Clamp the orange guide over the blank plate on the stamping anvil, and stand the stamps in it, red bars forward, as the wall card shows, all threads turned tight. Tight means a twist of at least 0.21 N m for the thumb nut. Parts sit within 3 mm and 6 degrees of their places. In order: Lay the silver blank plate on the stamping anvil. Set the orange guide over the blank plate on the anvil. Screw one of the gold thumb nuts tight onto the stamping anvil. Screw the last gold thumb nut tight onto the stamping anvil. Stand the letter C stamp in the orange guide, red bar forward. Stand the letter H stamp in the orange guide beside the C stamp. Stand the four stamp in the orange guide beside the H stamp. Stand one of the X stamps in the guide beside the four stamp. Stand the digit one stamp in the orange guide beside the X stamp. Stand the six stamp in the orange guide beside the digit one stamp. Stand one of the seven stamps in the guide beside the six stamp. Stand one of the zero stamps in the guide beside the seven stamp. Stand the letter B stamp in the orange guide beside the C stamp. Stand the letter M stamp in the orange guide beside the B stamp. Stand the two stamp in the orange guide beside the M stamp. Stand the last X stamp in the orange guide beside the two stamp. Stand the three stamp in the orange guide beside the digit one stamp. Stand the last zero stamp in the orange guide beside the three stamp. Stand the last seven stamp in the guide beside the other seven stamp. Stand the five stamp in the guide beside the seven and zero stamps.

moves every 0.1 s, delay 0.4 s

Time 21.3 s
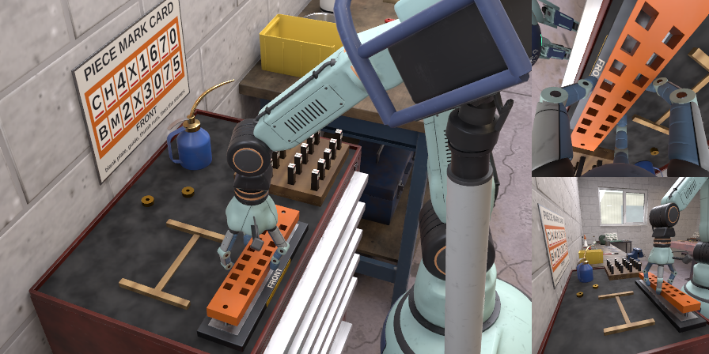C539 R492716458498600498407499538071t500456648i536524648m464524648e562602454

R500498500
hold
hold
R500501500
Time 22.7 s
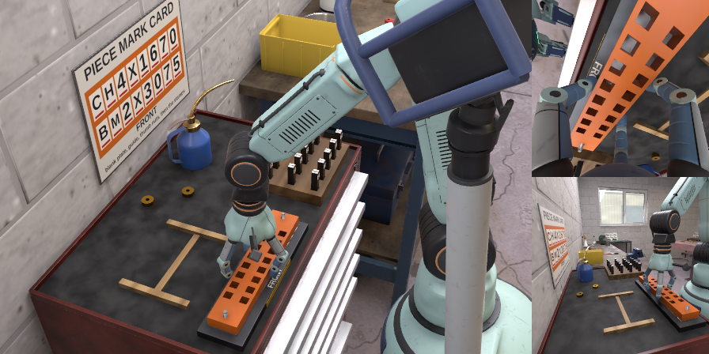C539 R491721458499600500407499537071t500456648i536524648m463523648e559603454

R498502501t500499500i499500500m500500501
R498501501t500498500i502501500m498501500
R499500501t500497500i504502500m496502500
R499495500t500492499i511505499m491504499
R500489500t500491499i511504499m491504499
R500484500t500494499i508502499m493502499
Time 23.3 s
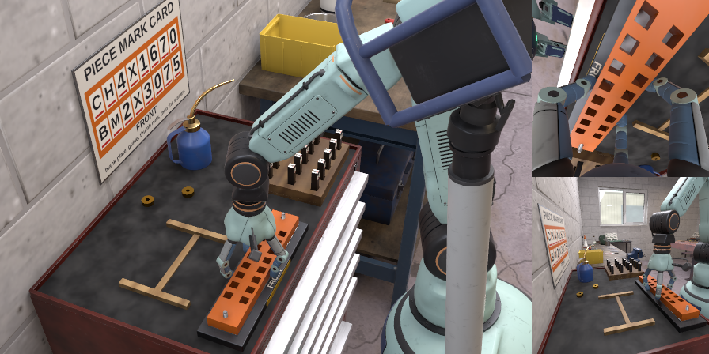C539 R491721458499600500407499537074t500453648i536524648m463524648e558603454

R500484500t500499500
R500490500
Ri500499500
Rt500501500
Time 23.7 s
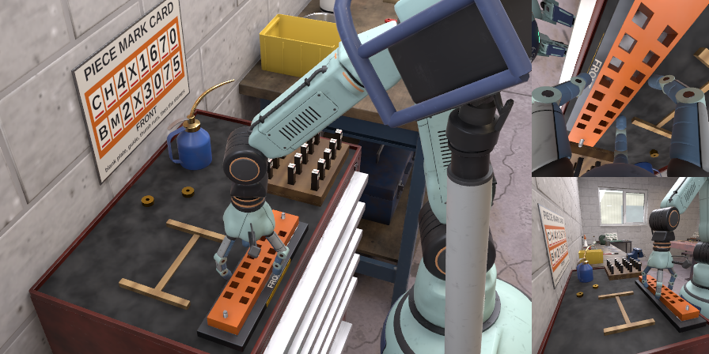C539 R491717458499600500407499537093t500444647i546528647m454528647e561602454

hold
R499499501t500505500i495497500m505497500
R493498506t500511500i490494500m510494500
R486498513500499500500t500511500i490494500m510494500
R477500522500493500500t500511500i490494500m510494500
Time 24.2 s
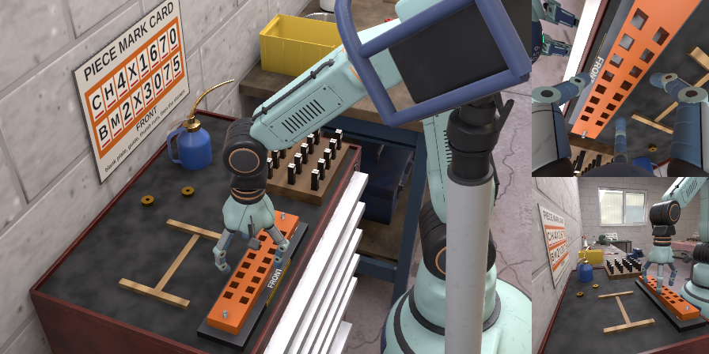C539 R491715458499600500407499537093t500445647i547527647m453528647e562602454

R469501529500485500500t500512500i490494500m510494500
R464502534501478500500t500512500i489494500m510494500
R462503536501473500500t500505500i496498500m504497500
R461503537501469500500t500508497i490494497m509494497
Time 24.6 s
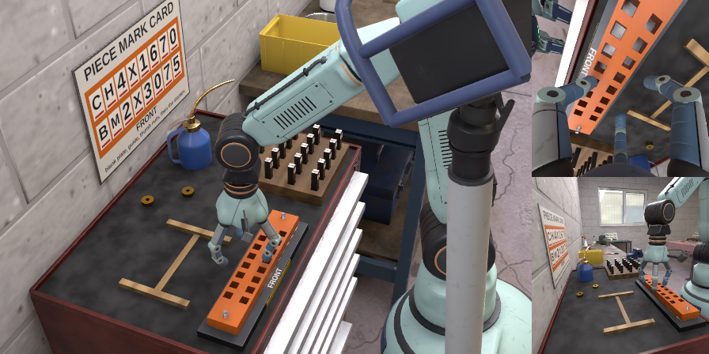C539 R485714463499600499406499533070t500457647i537522647m463522647e557603455

R461503537501467501500t500504500i496498500m504498500
R461503536501467501500t500508498i492495498m508496498
R462503536501467500500t500514496i485491494m515491494
R461503537501468500500t500502499i497498499m503498499
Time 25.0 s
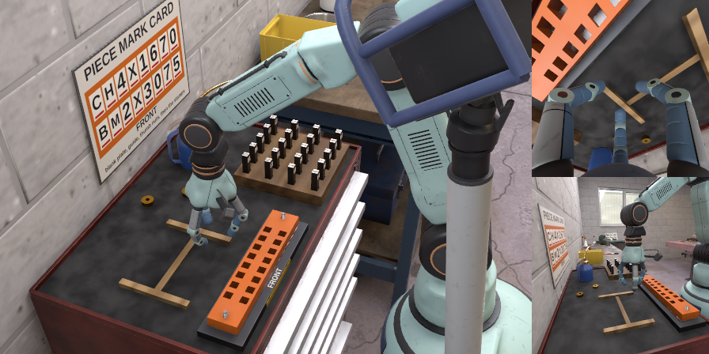C539 R468715478500600499400500495050t500467647i528517646m471516646e542609461

R461503536501471501500t500495502i505503502m496502502
R462503535501476501500
R464504534501482501500
R469506528501490501500
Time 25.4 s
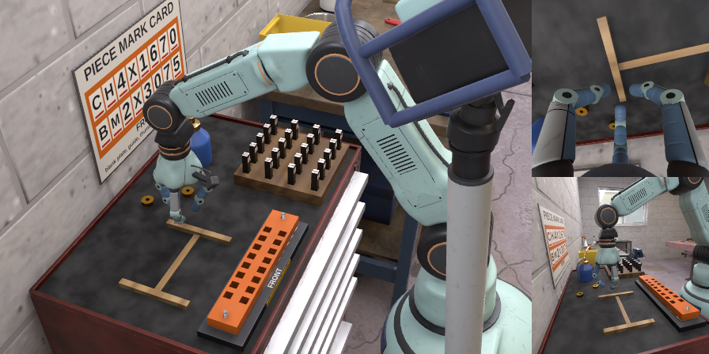C539 R453716492500600499412500452025t500479644i517510643m482510643e530617466

R476509522
R486509513
R493509506
hold
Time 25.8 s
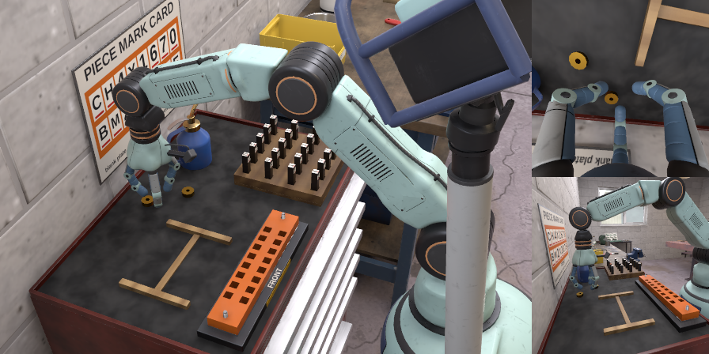C539 R437717507500600499432500427041t500471647i525514646m476514646e516631475

R499502500
R500500500
hold
hold
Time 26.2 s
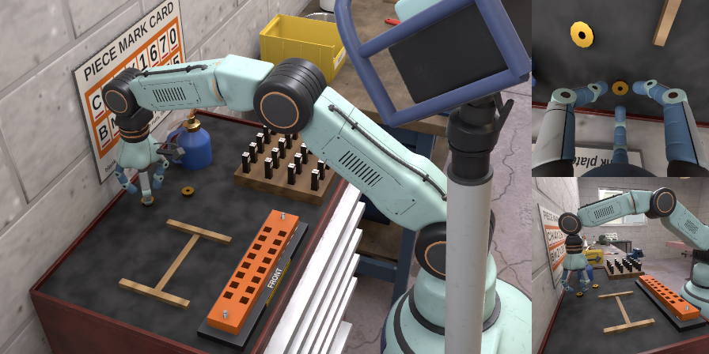C539 R431721512500600500432500426042t500471647i525515646m475514646e510641479

R500504499
R500509499
R500511500
R500512500
R500510500
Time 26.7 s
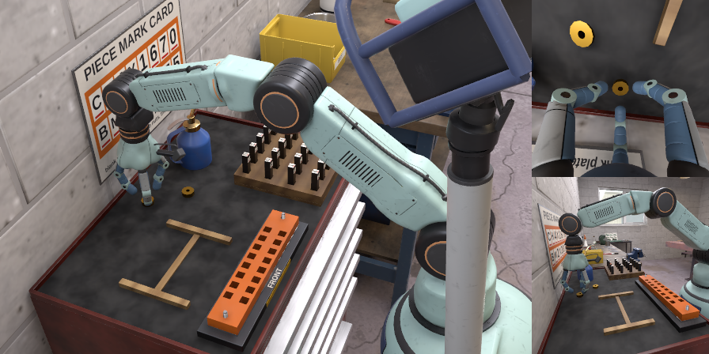C539 R431721512499600500432500426042t500471647i525515646m475514646e510640479

R500507499
hold
R500501500
hold
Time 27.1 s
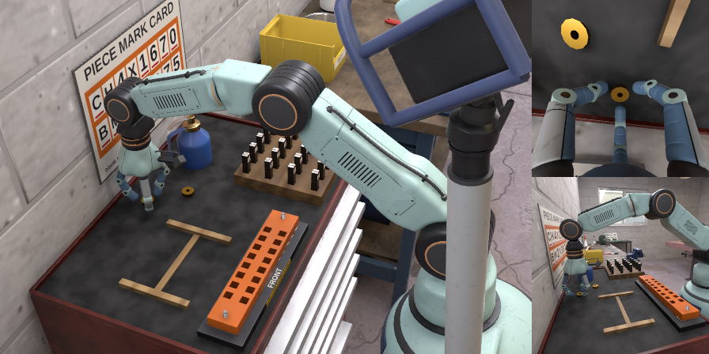C539 R431726512499600500432500426042t500471647i525515646m475514646e509641479

hold
Rt500505500i496498500m503498500
hold
Rt500505500i496498500m503498500
Rt500505500i496498500m504498500
Rt500505500i496498500
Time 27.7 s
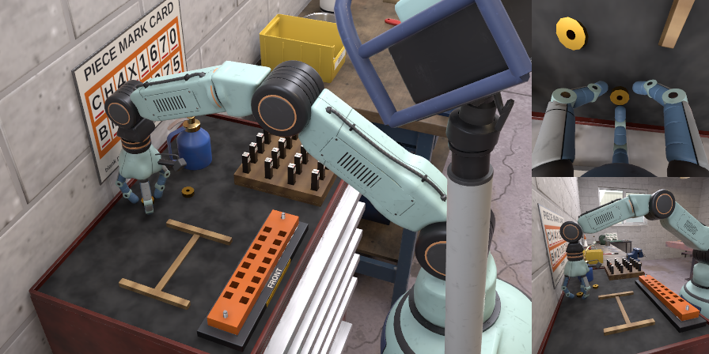C539 R431727512499600500432500426042t500471647i525515646m475514646e509642479

Rt500505500i496498500m504498500
Rt500505500i496498500m504498500
Rt500505500i496497500
Rt500501500i500499500m504498500
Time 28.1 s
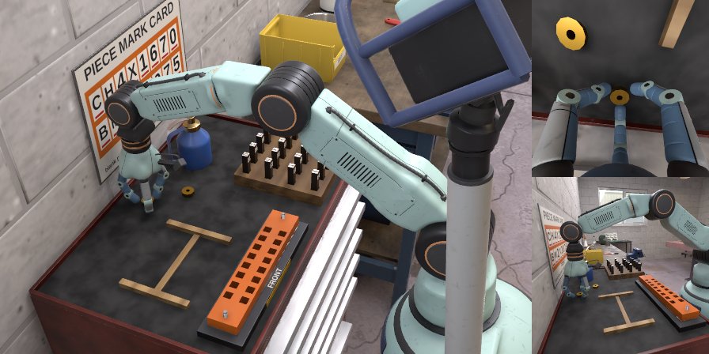C539 R431727512499600500432500426031t500477647i521512646m479512646e509642479

Rt500503498i497498498m503498498
Rt500506497i492495496m507496497
Rt500509496i490494495m508495496
R500499500t500507497i492495496m506496497
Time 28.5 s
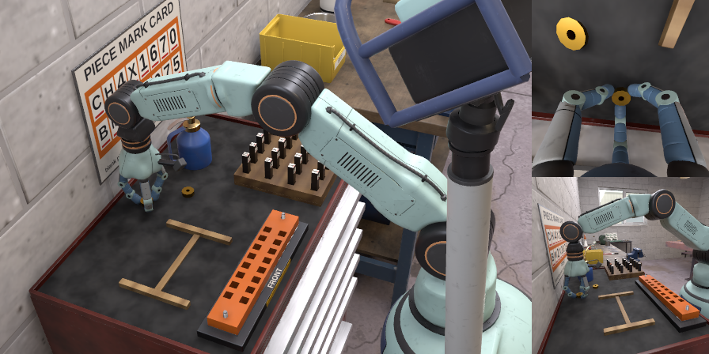C539 R431727512499600500432500426024t500481647i518511647m482510647e509642479

R500491500
R500480500
R501470498m507497497
R503465495500499500500
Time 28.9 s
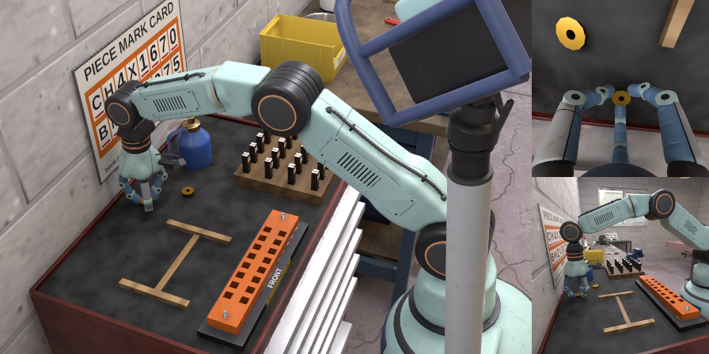C539 R431728511499600500432500426022t500482647i517510646m483510646e509642479

R508469484500494500500i492495496
R515479472500487500500m508496496
R521489462500477499500
R525496456500469499500t500508497i490494496m509495496
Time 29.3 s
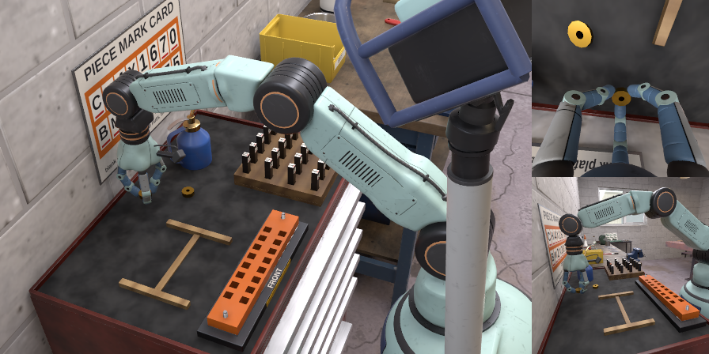C539 R431720511499600500432500426022t500482646i517510646m483510646e510640478

R526499453500464500500i489493495m509495496
R526500454500462500500
R526500454500460499500t500508496
R526499453500458499500
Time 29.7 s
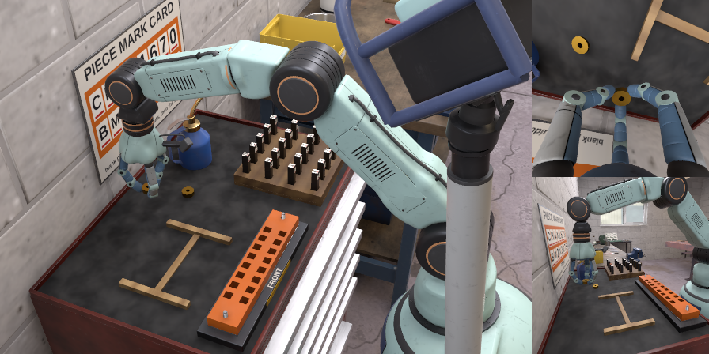C539 R439710498499600500454500411022t500482646i517510646m483510646e521625469

R525499453500458499500
R525500454499457499500
R526500454499457499500
R525499454500459499500
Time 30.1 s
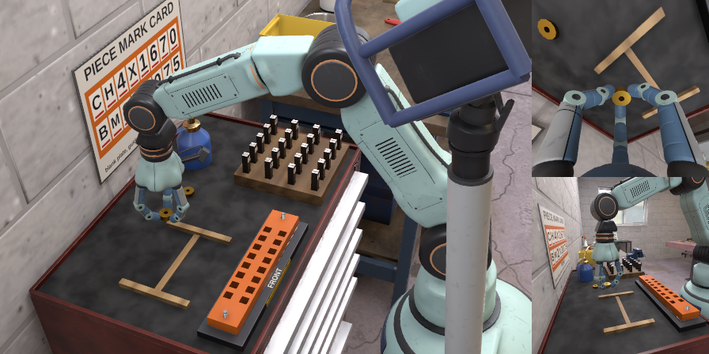C539 R450710480499600500503500400022t500483647i517510646m483510646e529616462

R526499453500459499500
R525500453499461499500
R524500455499465500500
R524500457499468500500
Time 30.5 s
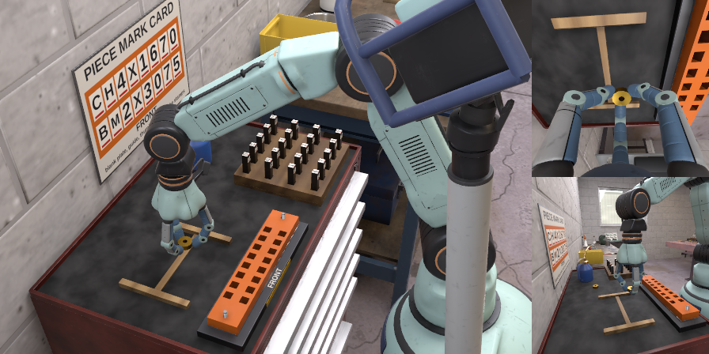C539 R461710460499600500563500423022t500483646i517510646m483510646e540610456

R521500463499475499500
R516501471500483499500
R510502481500492500500
R506503488499498500500
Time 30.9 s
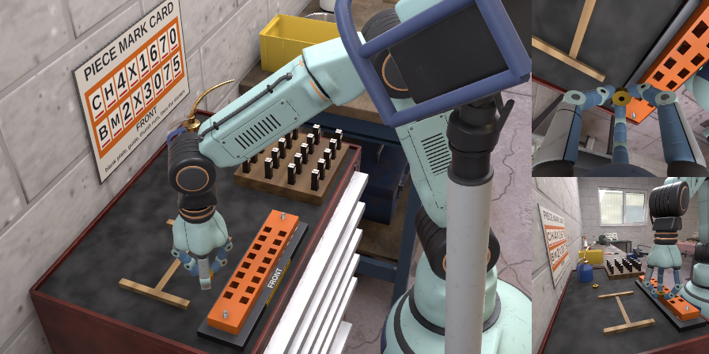C539 R473710440500600500596501471022t500483646i517510646m483510646e548606451

hold
hold
R500500500
R500500500
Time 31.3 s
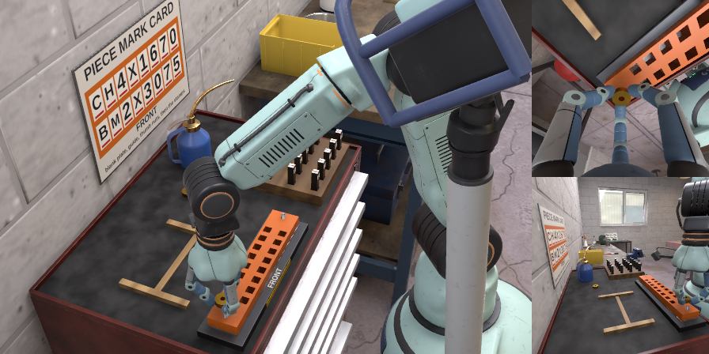C539 R481711426499600501600501498022t500483646i517510646m483510646e552604449

hold
hold
R499501500
hold
R499503500
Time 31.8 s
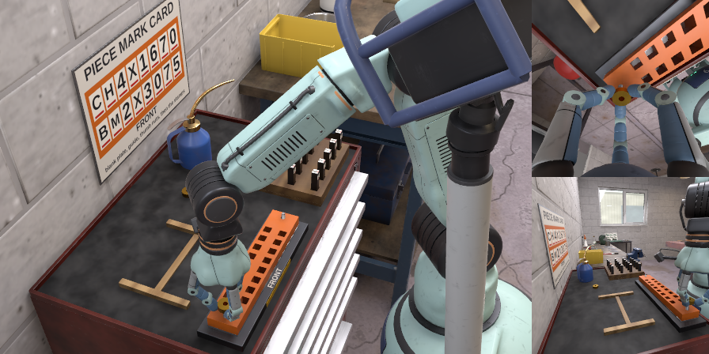C539 R481711426500600500600500498022t500483646i517510646m483510646e552604449

R500505500
R500506500
R500505500
hold
hold
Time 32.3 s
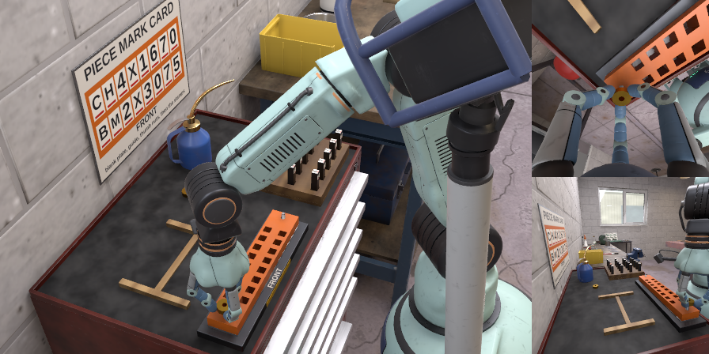C539 R481712425500600500600500498022t500483646i517510646m483510646e552604449

hold
Rt500507497i489493494m510496495
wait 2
R501501500
R502503501501504500500
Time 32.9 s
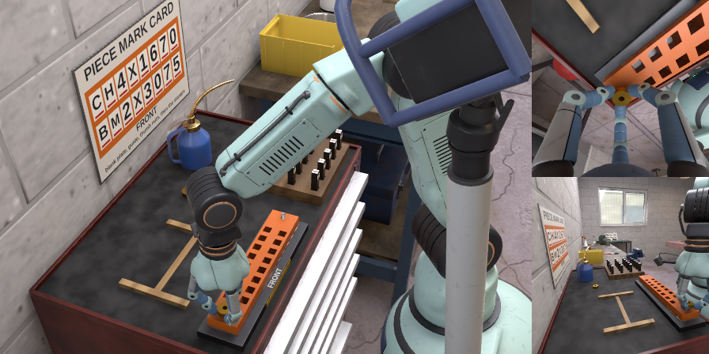C539 R481714426500600500600500498022t500483646i517510646m483510646e551605449

R502502501501524500500
R501501500500546499500
R501500501500557499500
R501500501500559500500
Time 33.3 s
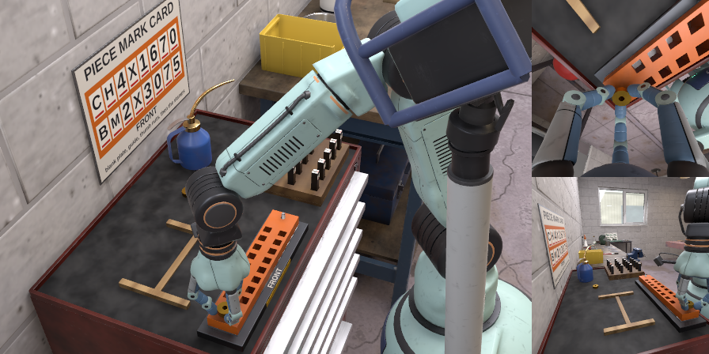C539 R481714426500600500600500498022t500483646i517510646m484510645e551605448

R502500500500560500500
R502500500500559500500
R501500500500559500500
R501500500499560500500t500509496i489495495m509496496
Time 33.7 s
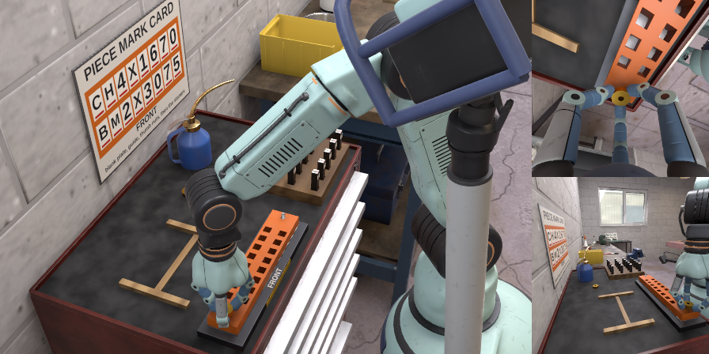C539 R481715426501600501584500445022t500482647i517509646m484509645e550605448

R501500500499558500500
R501500499500559500500
R501500499500558500500
R500500499499559500500
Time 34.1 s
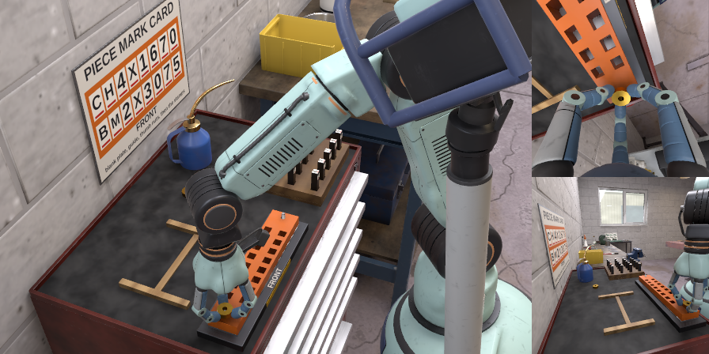C539 R481715426500600501509501400022t500482647i517509646m484509645e550605448

R500499499499559500500
R500499499500559500500
R500500499500559500500
R500500500499559500500
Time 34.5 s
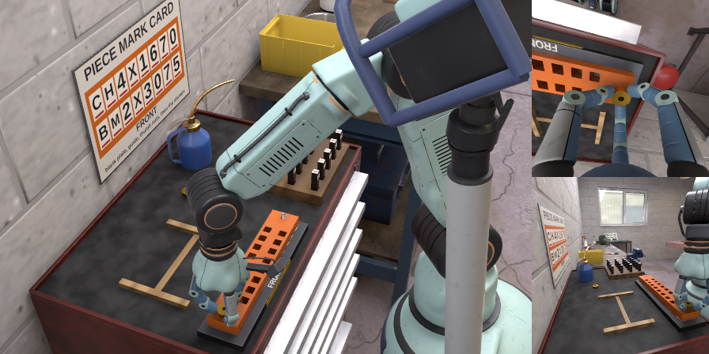C539 R481715426500600500429500429022t500482646i517510646m483509645e550605448

R500499500499558500500
R500499500500559500500
R499499500500559500500
R499499500500559500500
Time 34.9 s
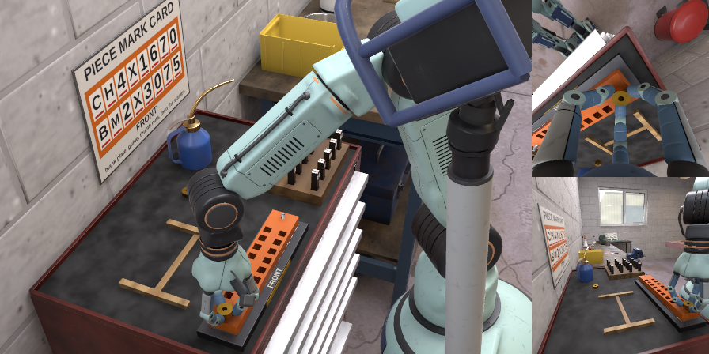C539 R481715426500600500401500510022t500482646i517510646m483509645e551605449

R500499500500559500500
R500499501500558500500
R500499501500559500500
R500499501500558500500
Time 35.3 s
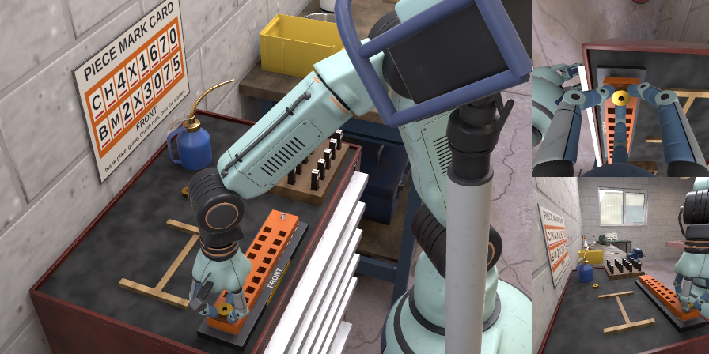C539 R481715426500600499444500583022t500482646i517510646m484510645e551605449

R500499501500558500500m508495496
R501499501501554500500
R501499501501534500500
R501499501500513500500
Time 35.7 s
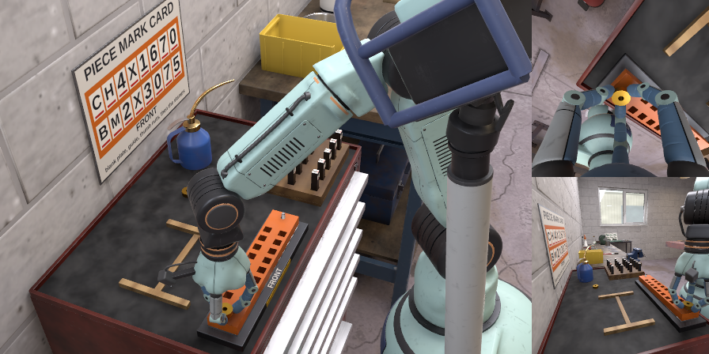C539 R481715425500600500540500592022t500482646i517510646m484510645e551605449

hold
hold
R500500500
hold
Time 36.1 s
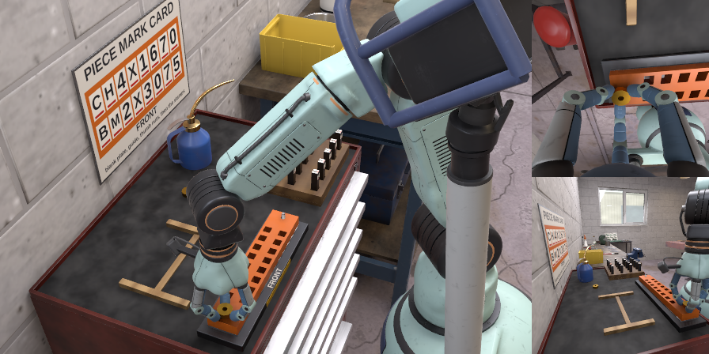C539 R481715426500600501585500552022t500482646i517510646m483509645e550605448

hold
R501499500500500500500
R501499501500499500500t500505498i493496497m506497498
R501499501500496500500t500501500i499499500m501500500
R502500501500486500500t500498500i502501500m499501500
R501501501500467500500t500497500i503502500m497502500
R501501500500451500500t500497499
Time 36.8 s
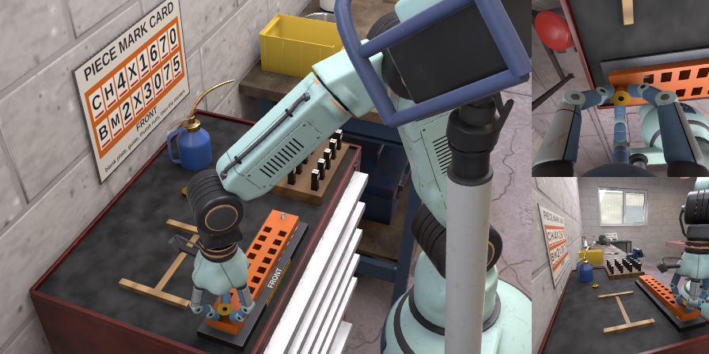C539 R481715426500600501586500550022t500482646i517510646m483509645e550605448

R500501500500445500500
R500501500501444500500m500500499
R500500500501445500500t500498500m501500500
R500500500500444500500i501500500m500501500
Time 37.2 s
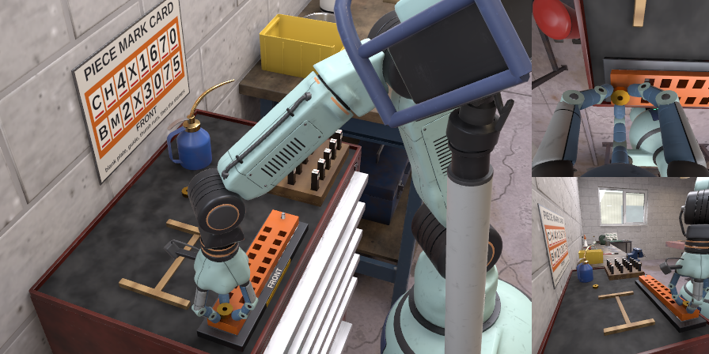C539 R481715426499600500571500570026t500479647i518511646m481509646e551605449

R500500500500445500500m499501501
R500500500500445500500m499501501
R500500500500444500500m499501501
R500500500500445500500
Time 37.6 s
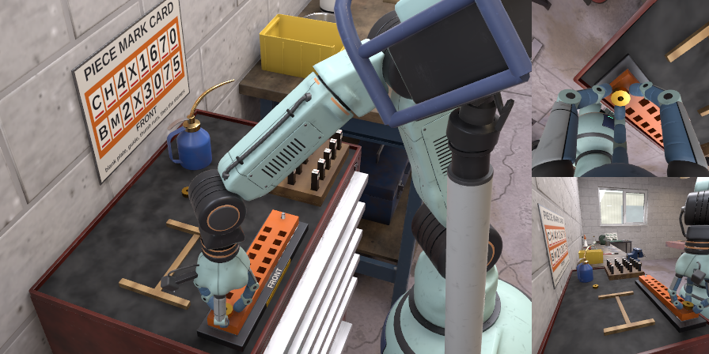C539 R481715426499600500496500600030t500477646i520512646m480510645e551605448

R500500500500445500500
R499500500500444500500
R499500500501444500500
R500500500501444500500
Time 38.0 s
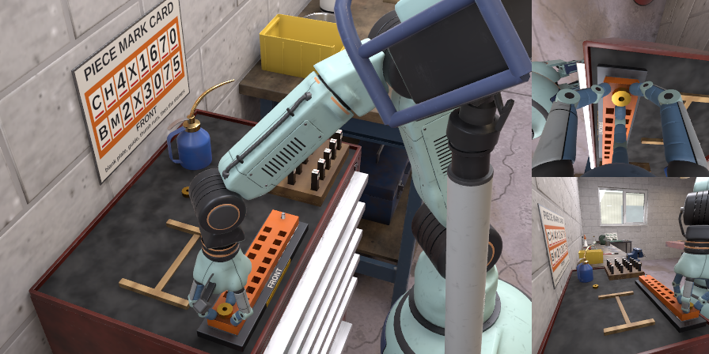C539 R482715426499600499423500564032t500476646i521512646m479512646e551605449

R501500500500444499500
R500500500500446499500
R500500500500446500500
R500500500500444500500
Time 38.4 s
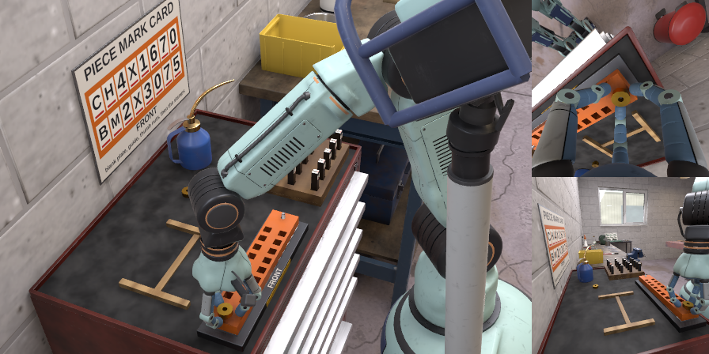C539 R481715426500600499401500487032t500476646i521512646m479512647e551605449

R500500500501444500500
R500500500501446500500
R500500500500445500500
R500500500500445500500
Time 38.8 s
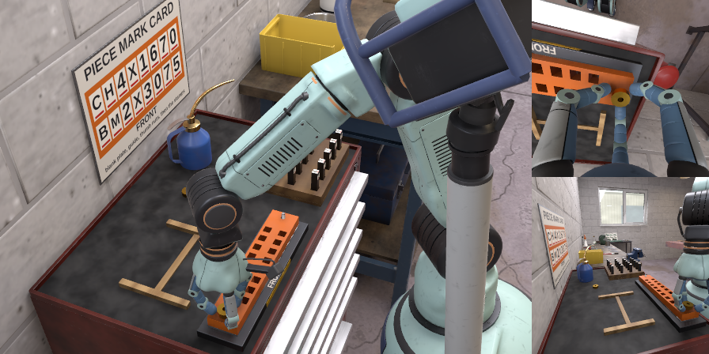C539 R481715426501600499444500417032t500476646i521512646m479512647e550605448

R500500500500445500500
R500500499500444500500
R500500500500445500500
R500500500500445500500
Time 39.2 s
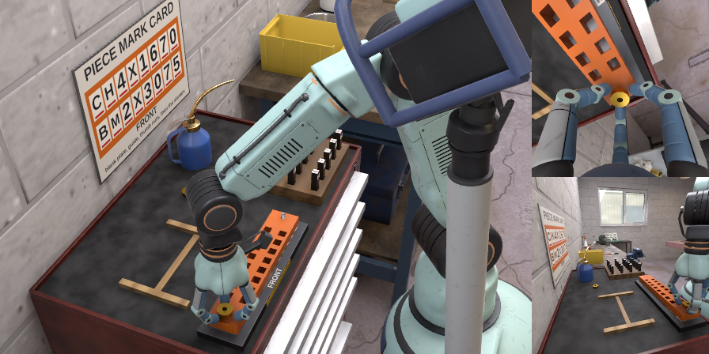C539 R482715426501600500534500406032t500476646i521512646m479512647e550605448

R500500500500445500500
R500500500500453500500
R500500500500475500500
R500500500500492500500
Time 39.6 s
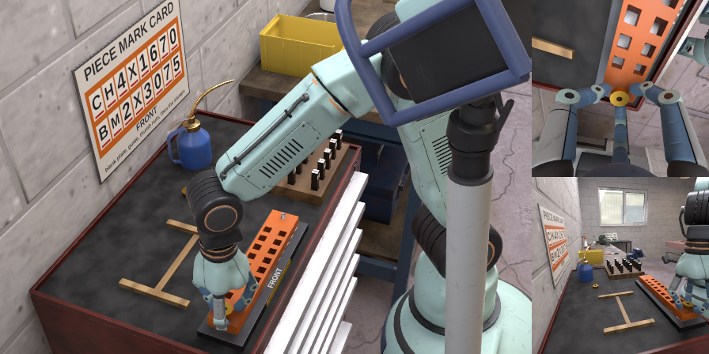C539 R481715426501600501588500453032t500476646i521512646m479512647e550605448

hold
hold
R500500500500501500500t500504500i496498500m504497500
R500500500500502500500
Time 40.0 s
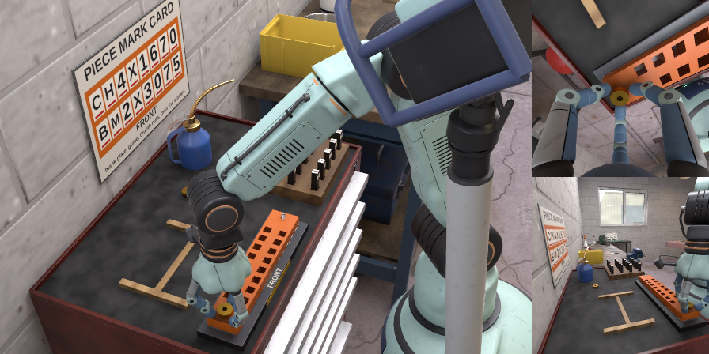C539 R481715426500600501599500514032t500476646i521512646m479512647e550605448

R500500500500503500500t500504500i496498500m505497500
R500500500500509500500t500505500i496498500m505498500
R500500500500528500500t500499500i501500500m505498500
R500500500500548500500t500503499i496497498m505497498
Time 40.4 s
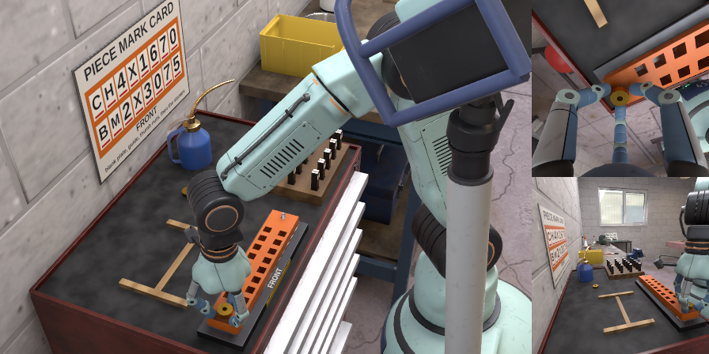C539 R481715426500600501599500514029t500477646i519511646m481511647e550605448

R500500500500558500500t500507497i491495496m508493495
R500500501500560500500t500511495i487493493m511490492
R500500501500560500500i489494494m510490493
R500500501500559500500i491494495
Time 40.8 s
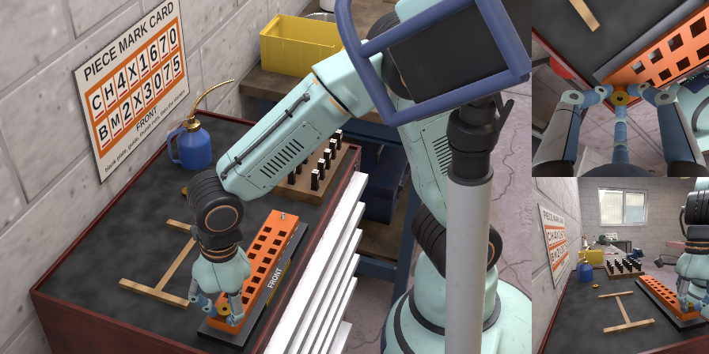C539 R481715426500600501600500494024t500479647i518510647m484510648e550605448

R500499501500559500500
R500499501500559500500m511490493
R500499501500560500500
R501499501500559500500
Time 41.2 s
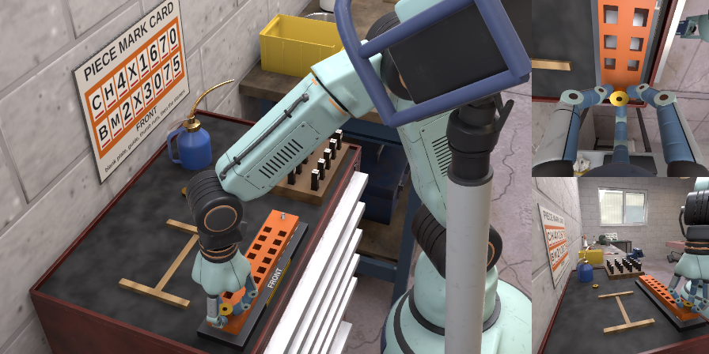C539 R481715426501600500559500419021t500480646i515509645m485510647e550605448

R501499501500559500500
R501499501500559500500i492492495m510489493
R502499501500559500500
R502499501500559500500
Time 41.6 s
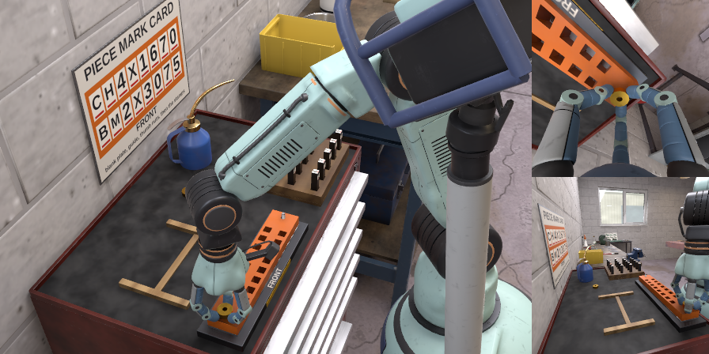C539 R481715425501600500473500404021t500480646i515510646m485510647e550605448

R502499501500560500500
R502499500500560500500
R502499500499559500500
R502499500499559500500
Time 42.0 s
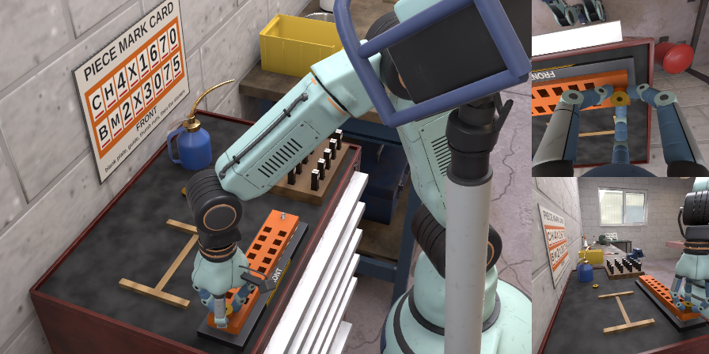C539 R481715426500600499408500461021t500480646i515510646m485510647e550605448

R502499500500559500500i492493496m510488493
R502499499500560500500
R502499499500559500500
R501499499500559500500
